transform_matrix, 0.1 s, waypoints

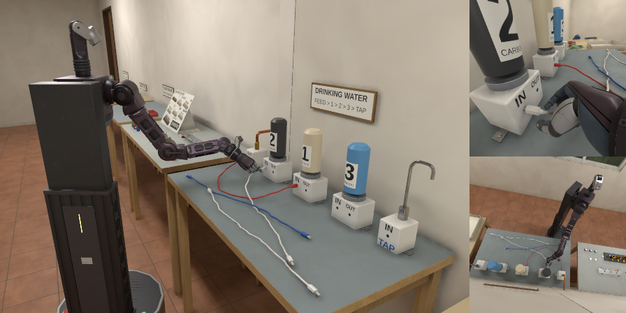R 156 -735 52, 35 -61 -71, -87 -50 1, 12, tips 12 22 104, 13 57 105, 5 36 56, -8 34 51, -19 34 46. Base. Camera -1391 -686 636, 95 4 -32, 4 -100 -1
matrix: 0.357 -0.867 0.347 0.156 -0.614 -0.497 -0.612 -0.735 0.704 0.006 -0.711 0.052; gripper: 0.012; thumb: 0.012 0.022 0.104; index: 0.013 0.057 0.105; middle: 0.005 0.036 0.056; ring: -0.008 0.034 0.051; little: -0.019 0.034 0.046
base: 0.000 0.000 0.000

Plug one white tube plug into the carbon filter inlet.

matrix: 0.354 -0.868 0.348 0.155 -0.612 -0.497 -0.615 -0.736 0.707 0.005 -0.707 0.052; gripper: 0.010; thumb: 0.012 0.024 0.104; index: 0.013 0.054 0.105; middle: 0.005 0.036 0.062; ring: -0.008 0.034 0.054; little: -0.018 0.032 0.049
